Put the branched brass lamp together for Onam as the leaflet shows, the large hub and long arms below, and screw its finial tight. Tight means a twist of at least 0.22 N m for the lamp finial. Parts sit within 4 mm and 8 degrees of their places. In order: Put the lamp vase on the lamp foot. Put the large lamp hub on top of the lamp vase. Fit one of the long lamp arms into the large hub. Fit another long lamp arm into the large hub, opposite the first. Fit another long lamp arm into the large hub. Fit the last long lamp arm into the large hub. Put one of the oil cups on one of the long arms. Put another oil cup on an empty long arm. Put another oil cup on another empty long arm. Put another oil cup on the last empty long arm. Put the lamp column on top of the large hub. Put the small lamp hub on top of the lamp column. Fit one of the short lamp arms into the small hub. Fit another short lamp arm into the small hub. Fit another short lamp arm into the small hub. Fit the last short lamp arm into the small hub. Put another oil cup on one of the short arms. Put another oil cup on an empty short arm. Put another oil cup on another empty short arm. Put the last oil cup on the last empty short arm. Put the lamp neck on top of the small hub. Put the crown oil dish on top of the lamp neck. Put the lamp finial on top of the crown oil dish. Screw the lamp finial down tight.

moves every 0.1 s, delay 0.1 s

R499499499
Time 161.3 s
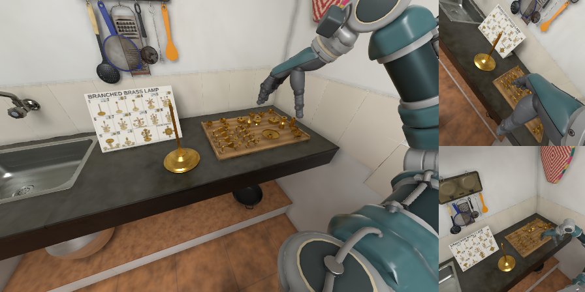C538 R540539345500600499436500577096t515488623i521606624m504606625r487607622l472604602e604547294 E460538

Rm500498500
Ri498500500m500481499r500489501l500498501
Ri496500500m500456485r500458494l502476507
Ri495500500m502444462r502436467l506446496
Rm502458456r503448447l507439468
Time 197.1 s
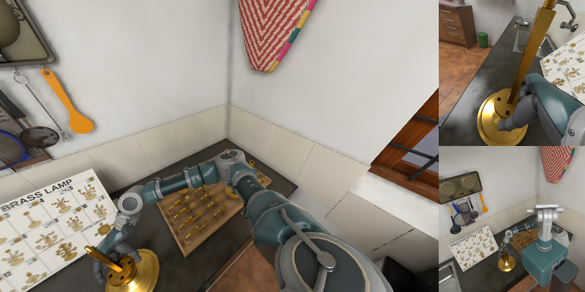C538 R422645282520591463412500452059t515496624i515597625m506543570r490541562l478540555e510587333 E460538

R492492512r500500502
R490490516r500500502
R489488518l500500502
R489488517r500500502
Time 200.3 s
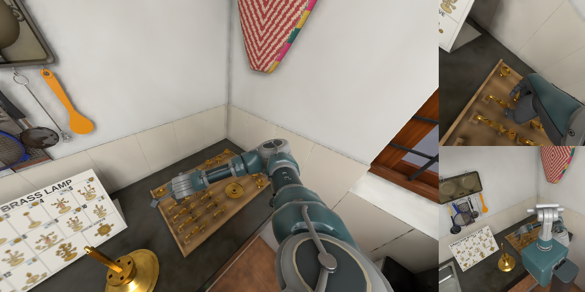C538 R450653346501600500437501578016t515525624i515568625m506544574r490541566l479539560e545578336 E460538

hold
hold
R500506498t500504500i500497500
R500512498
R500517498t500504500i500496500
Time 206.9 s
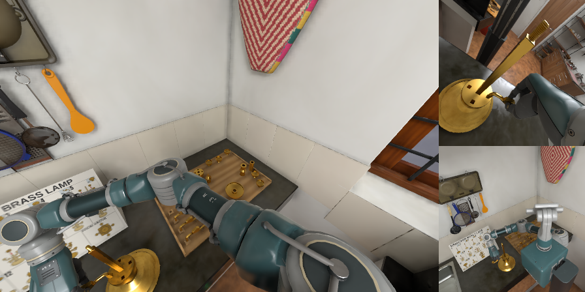C538 R410635269499600496558497419000t516537624i517556625m506545563r490543556l478542551e469577311 E460538

hold
hold
R500501500
R500504501t503516495
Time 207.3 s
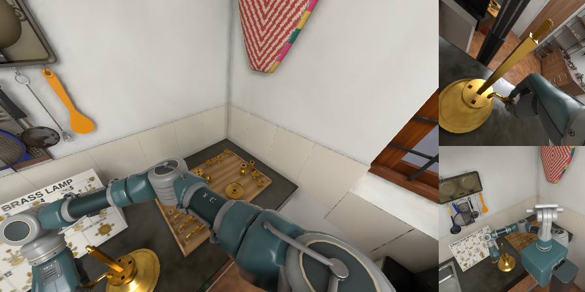C538 R410636269499600496558498419000t516537624i517556625m506545563r490543556l478542551e469577311 E460538

R501506500
R501506499
hold
hold
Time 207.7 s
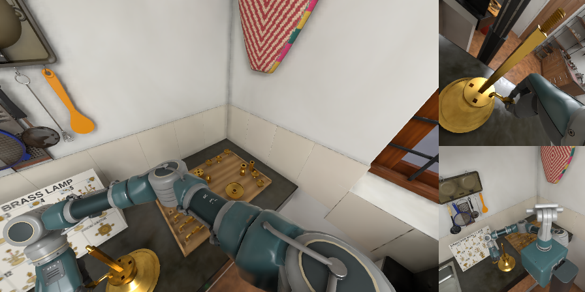C538 R410638270499600496558497419000t516537624i517557625m506545563r490543556l478542551e469578311 E460538

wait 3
R501500500
R501500501
hold
hold
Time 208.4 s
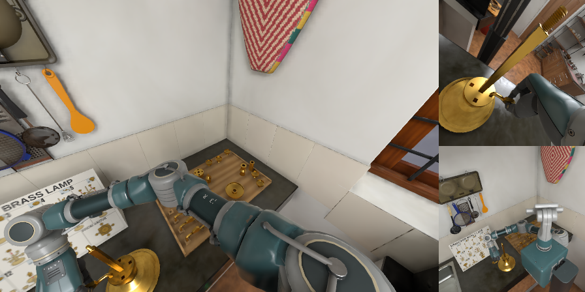C538 R410638270499600496558497419000t516537624i517557625m506545563r490543556l478542551e469578311 E460538

hold
Rt502508497i501492497
Rt501500500i500499500
R501500499501500499500t500499500i500501500
Rt500498500i500501500
R501498499t500498500i500502500
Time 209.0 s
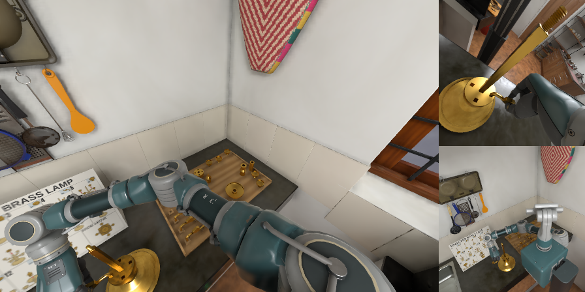C538 R410638270500600497558497419001t515535625i516558626m506545563r490543556l478542551e469578311 E460538

R501496499t501498500i500502500
R501491499t500492500i499508500m500499504r500500503l500499503
R501483499499501501500t500491500i499509500r500499503
R501466499499508501500m500499508r500498507l501498506e506484512
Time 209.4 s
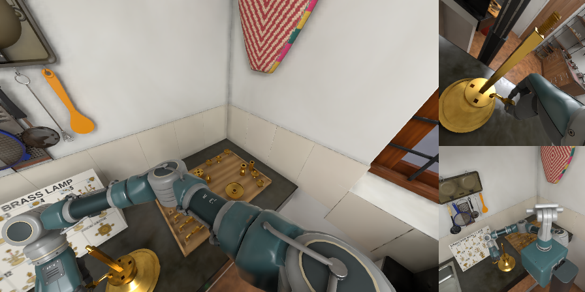C538 R410637270500600497558498419005t516532625i516561626m506545564r490542556l478541551e469578311 E460538

R501450500500516501500m500500505r500499504l501499504e512476519
R502438502501525500500m500501504l500500503e518470524
R503432504500532500500m500500502r500500502l500500502e525468527
R503431508500537500500m500500503e529467527
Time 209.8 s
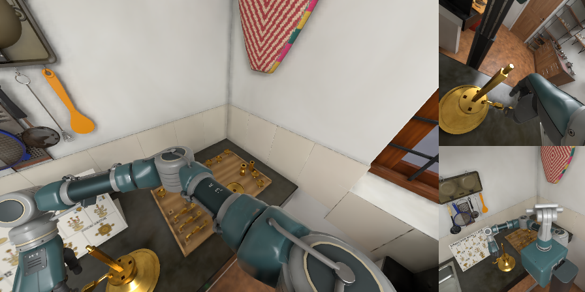C538 R410619271498600497540498409016t515525625i516569626m507544571r490541562l478540557e474569318 E460538

R504434514500539500500r500500502
R506444525500539499500r500500502l501500501e539469525
R508457537499539499500m500500501l501500501e544472524
R510484546499539499500
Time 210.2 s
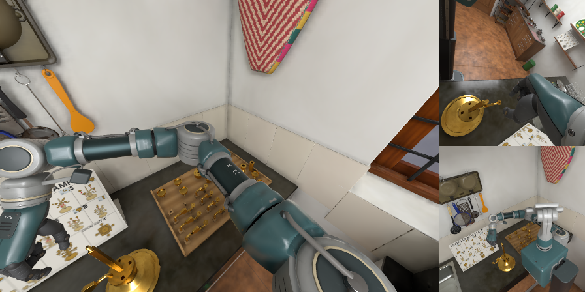C538 R411590279497600499482499402016t515525625i516569626m507544573r490541565l478539559e492552331 E460538

R511508550500539500500r500499501
R513527549500539500500
R515533545500539500500e552505514
R520537540500539499500e550502510
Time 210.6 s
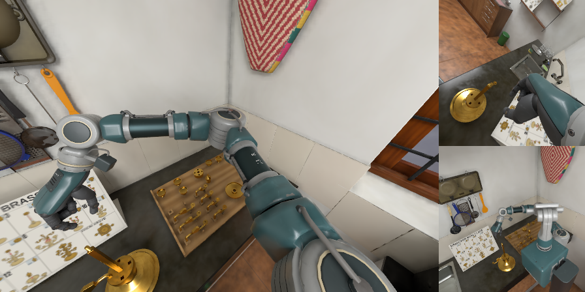C538 R416594300498600500433498426016t515525625i516569626m507544574r490540566l479539559e512553338 E460538

R524537537500539499500
R530539532500539499500
R534539528500539500500
R540538522500539500500
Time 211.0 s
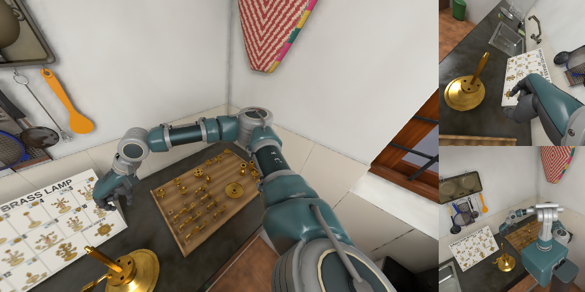C538 R427610315500600500404500472016t515525625i516569626m507544574r490540566l479539559e532554340 E460538

R544538517500539500500
R548538513500540500500
R549538510500539500500
R548539508500537500500
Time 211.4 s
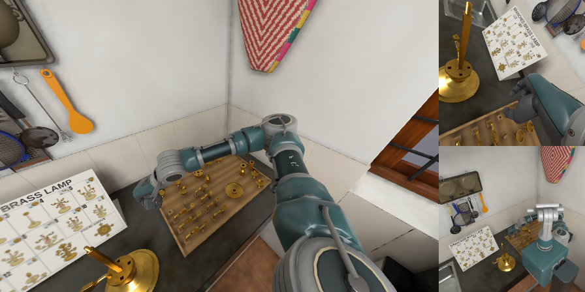C538 R445626322500600500403500526016t515525625i516569626m507544574r490540566l479539559e549562338 E460538

R544539507500534499500e526520491
R537539506500530499500
R529536505500525500500
R519533503500519500500
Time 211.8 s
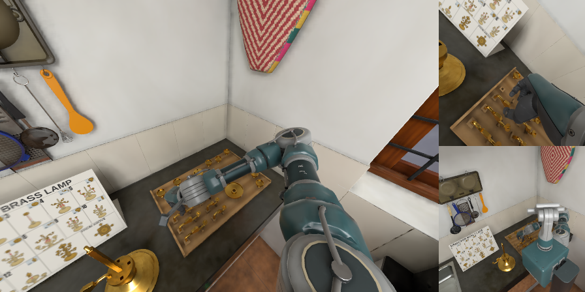C538 R462642325500600499425501566016t515525625i516569626m507544574r490540566l479539559e557571335 E460538

R512527502500514499500
R505520500501508499500
R502514499501504500500
R500508499
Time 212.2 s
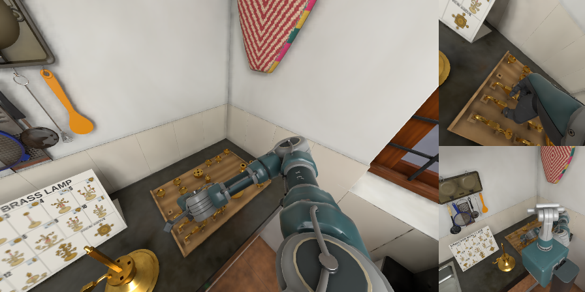C538 R467652326501600500437501577016t515525625i516569626m507544574r490540566l479539559e556576334 E460538

R500504498
hold
hold
hold
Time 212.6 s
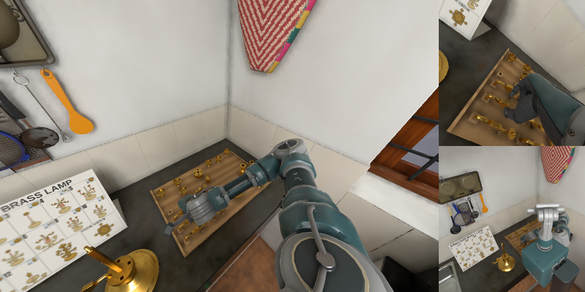C538 R467654326500600500437500578016t515525625i516569626m507544574r490540566l479539559e556577334 E460538

hold
hold
R499499498
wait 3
R499506498t500506500i500493500
R499512498
R499516498i500493500e495503501
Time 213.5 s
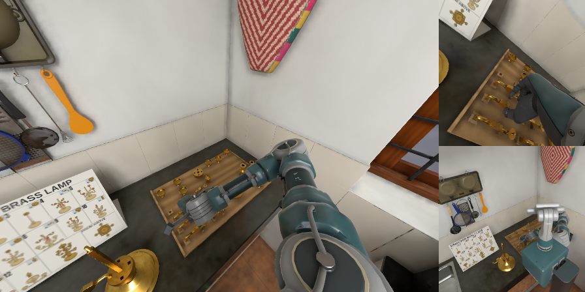C538 R467654326500600500437500578015t515526625i515568626m507544574r490540566l479539559e556577334 E460538

R499515498t500505500i501493500e496503501
R500510498500500499500t500505500i501493500e498503500
Rt500505500i501493500
R500499499500500500500t500505500i501492499
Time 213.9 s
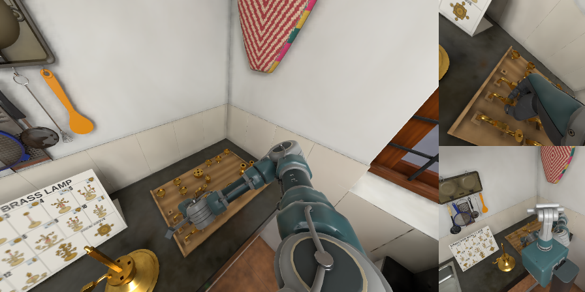C538 R467660326501600500437501578003t515533625i516558626m507544574r490540566l479539559e554579334 E460538

Rt500503499i500495498
Rt500510497i501489496m500500498r500501498l500500499
Rt501516494i502484493m500500497r500500497l500500497
Rt502518493i503483493m500500497l501500497
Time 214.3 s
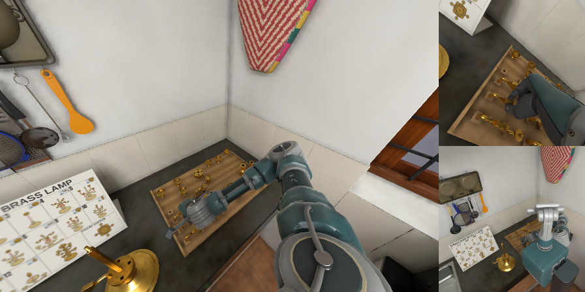C538 R467660326501600500437501578000t515534625i516555626m507544573r490540565l479539559e554579334 E460538

Rt502518494i503482493m500500497r500500497
Rm500500497r500500497l501501498
Rm500500497l500500498
Rm500500497r500500497l500500498
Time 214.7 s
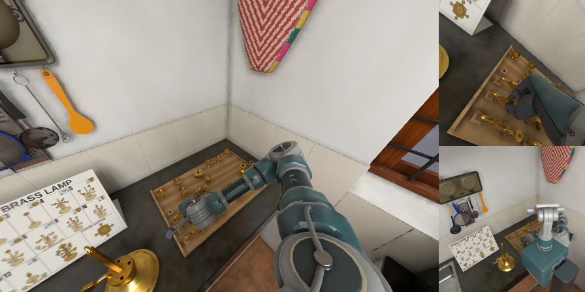C538 R467660326501600500437501578000t515536624i516555626m507544569r490540561l479540555e554579334 E460538

Rm500500497l500500498
hold
R500495498m500500497r500501498l500501498
R500488498
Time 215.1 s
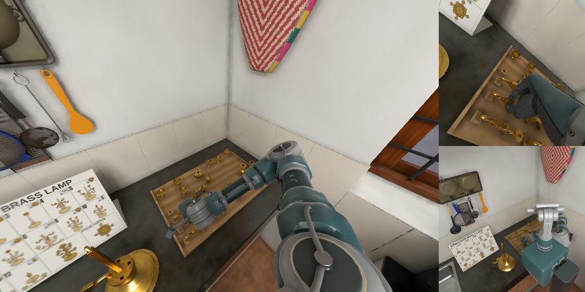C538 R467660326501600500437501578000t515536624i516555626m507544566r490540559l479540553e554579334 E460538

R495477492
R486467481m500501498r500501499l500501499
R475461468501500501500e471496509
R467459460502501501500e455499511
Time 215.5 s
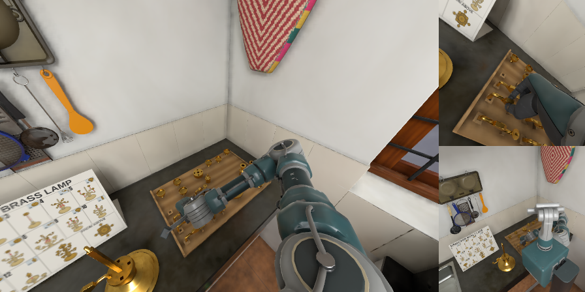C538 R463650321501600500437501578000t515536624i516555626m507545563r490541557l478541551e548577336 E460538

R465461457502501501500r500501499e444501508
R466464457502501501500e440502504
R470468461e443500500
R473472465501501501500e447499497
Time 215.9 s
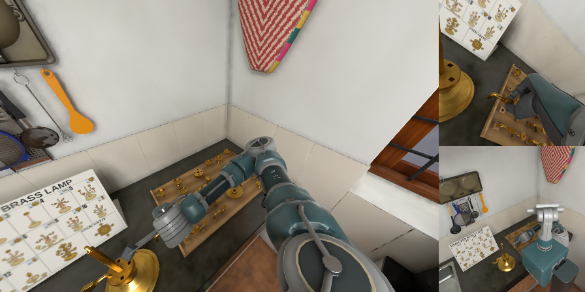C538 R449635305499600502438497579000t515536624i516555626m507545563r490542556l478542551e525578338 E460538

R476480470e454500494
R480490476e463502492
R484498483
R489503489
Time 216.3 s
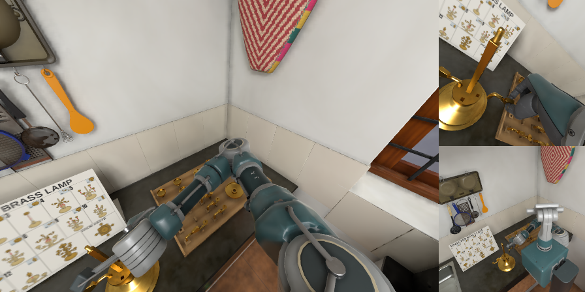C538 R440628294498600503439496579000t515536624i516555626m507545563r490542556l478542551e509578336 E460538

R493504492
R496503495
hold
hold
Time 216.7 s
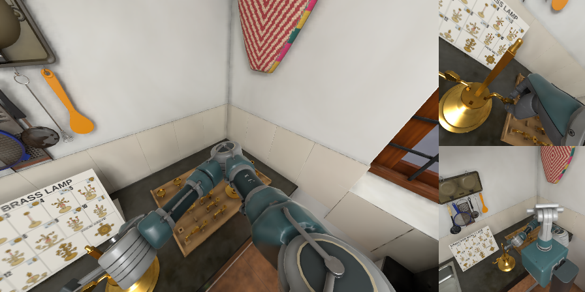C538 R437630292498600503439496579000t515536624i516555626m507545563r490542556l478542551e507580334 E460538

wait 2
R499505498501500498500
R499510497502501496500
R498510498
R498506499
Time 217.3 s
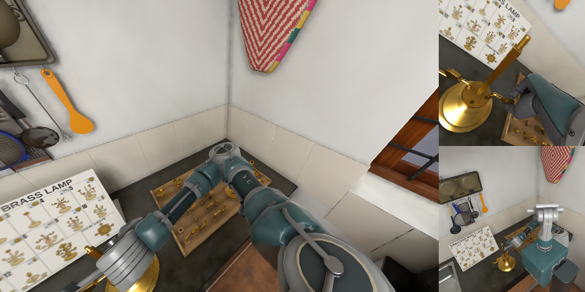C538 R437632292501600504440497580000t515536624i516555626m507545563r490542556l478542551e504581333 E460538

R499503500
R500503501
R500503501
R500503501
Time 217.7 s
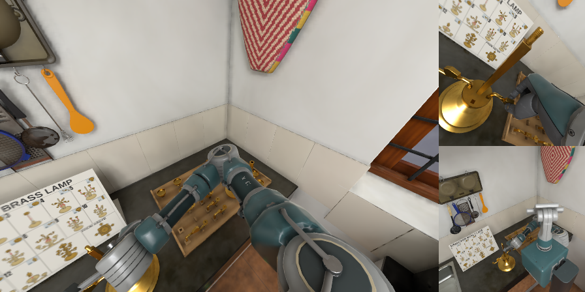C538 R437634292501600505440497580000t515536624i516555626m507545563r490542556l478542551e505582333 E460538

R499503498
R499504497
R499503496
hold
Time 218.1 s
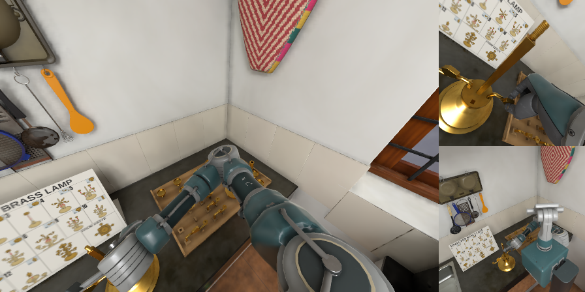C538 R437636293501600505440497580000t515536624i516555626m507545563r490542556l478542551e505583333 E460538

hold
hold
R500501498
R500503497
R500506497
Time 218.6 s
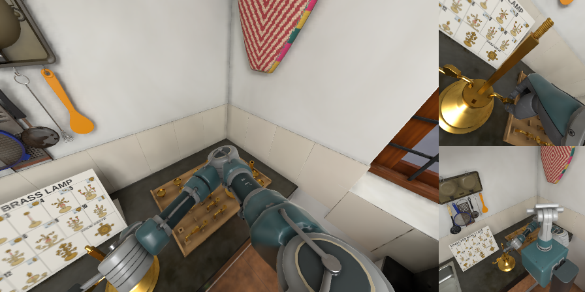C538 R437637292501600505440497580000t515536624i516555626m507545563r490542556l478542551e505583333 E460538

R499506498500499500500
hold
hold
R500500498
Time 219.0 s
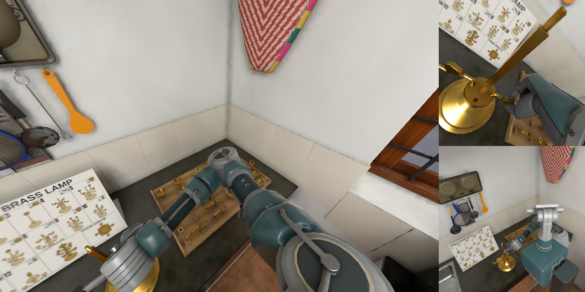C538 R437639292501600505439497579000t515536624i516555626m507545563r490542556l478542551e505584333 E460538

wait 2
Rt501509498i501491497
R500500498499500501500t499500500i500499500
R500499498t500499500i500501500
Rt500498500i500501500e502496502
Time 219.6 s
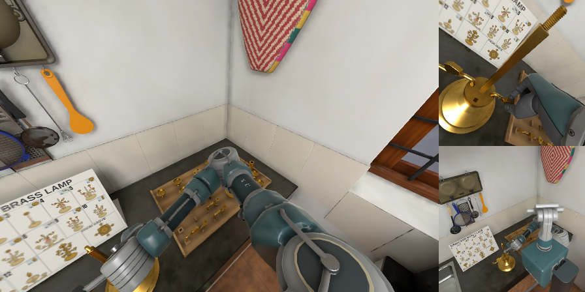C538 R437639292501600504439497579001t514535625i516557627m507545563r490542556l478542551e506584333 E460538

R500498498i500502499
R500497498t501498499i500502499
R500492499t501493500i499510499m500499504r500500503l501498502
R502488500501500499500t500490500i499513499r500499504l501497503
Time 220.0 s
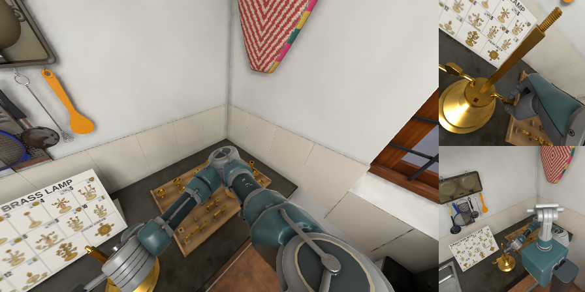C538 R437638292500600503439498579004t515533624i516559626m507545563r490542556l478542551e506583333 E460538

R515491508t500493500i499509500m500499508r500497505l500498505
R530499517500500499500m500500505r500499505l500499504
R544511526499500500500r500500504e560493513
R549520529498499500500m499500502r500501503l501500502e572493510
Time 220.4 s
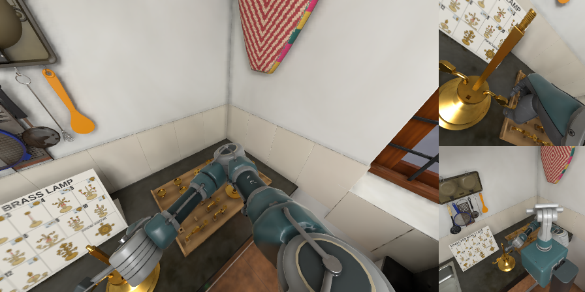C538 R445636297501600504439498579017t515525624i515570626m507544570r490540562l478539556e519581337 E460538

R549524529498499500500m499500502r500500502l501500502e575493503
R545524527498499500500r500500502e572492497
R539521523m500500502l500500502
R534518520499499500500m500500502
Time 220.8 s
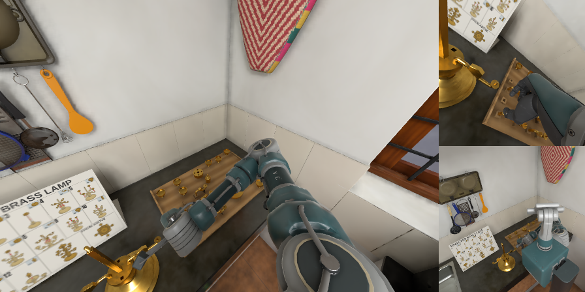C538 R463645309501600501438500578017t515525624i515570626m506543572r490541565l479539558e546578336 E460538

R528514516m500500502
R521512513499500500500
R513511507
R505509503
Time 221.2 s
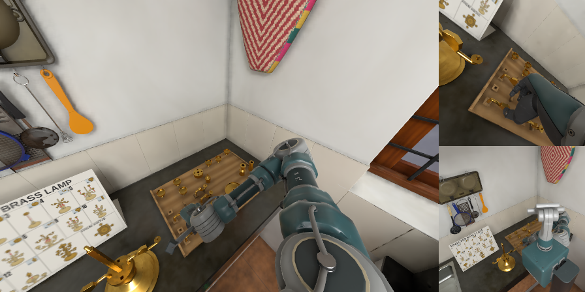C538 R473651315501600500437501578017t515525624i515570626m506543574r490541566l479539560e558576333 E460538

R501506500
R500503499
hold
hold
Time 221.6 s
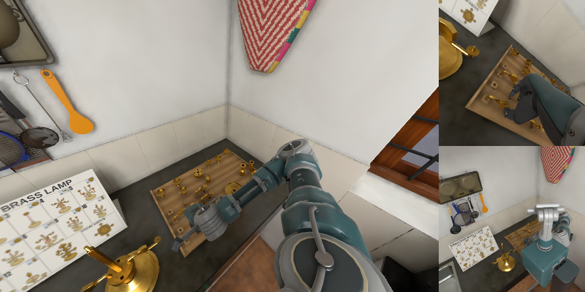C538 R475654316501600499437501578017t515525624i515570626m506543574r490541566l479539560e560576333 E460538

R500506498t500503500i500496500
R500513498t500505500i500494500
R499517498i500494500e496506500
R499516498t500504500i500494500e496505500
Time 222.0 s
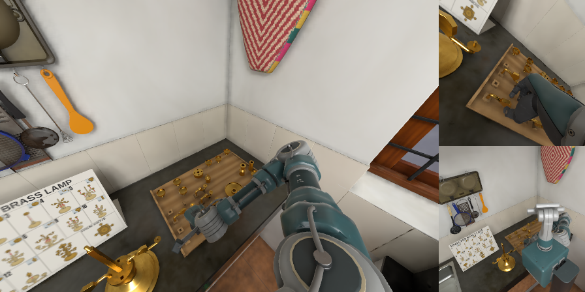C538 R475658316501600499437501578010t515528624i515565626m506543574r490541566l479539560e559578333 E460538

R499510498t500504500i501494500e498503500
Rt500504500i501494500
R500500499501500500500t500504500i501494500
R500499499t500504500i501494500
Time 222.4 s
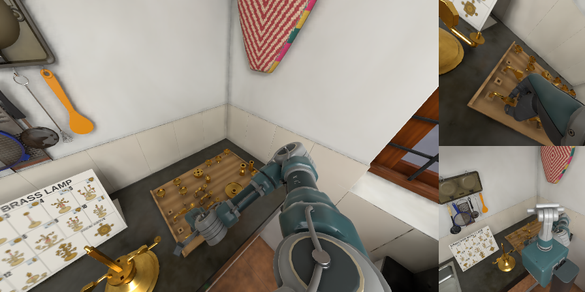C538 R475661316501600499437501578003t515532624i516559626m506543574r490541566l479539560e558579333 E460538

Rt500504500i501494500
Rt500502499i500496498
Rt501508497i501490496m500500498r500500499l500501499
Rt501514495i502485493m500500497r500500497l501500497
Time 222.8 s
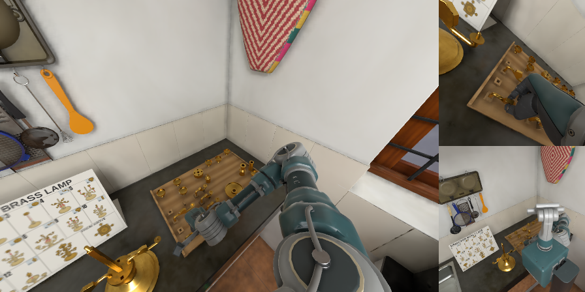C538 R475661316501600500437501578001t515533625i516555626m506543574r490541566l479539560e558579333 E460538

Rt502517494i503484493m500500497
Rm500500497r500500497l501500497
Ri503485494m500500497r500500497l501500497
Rm500500497
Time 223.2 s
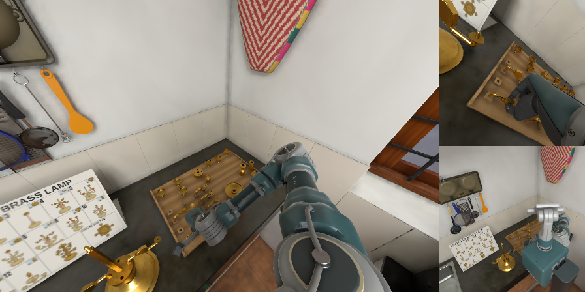C538 R475661316501600500437501578000t515535624i516554625m506544570r490541562l479539556e558580333 E460538

Rm500500497r500500497l500500498
R500495498
R500488498m500500497r499500497l500500498
R497474500500497500500
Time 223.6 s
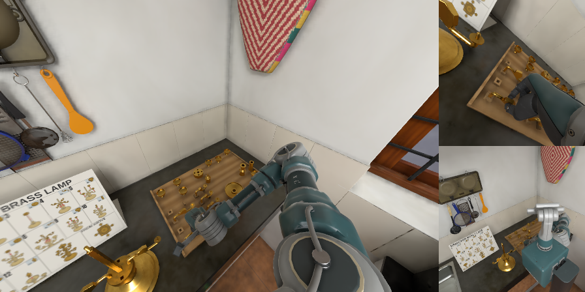C538 R475659316501600500438501578000t516535624i518555626m506544566r490540559l479539553e558579332 E460538

R492459502500491500500m500500497r500501498l500501498
R480451508501484501500e507470503
R465453514501477501500
R451460520500472500500i501484493m500501499r499501499l500501499
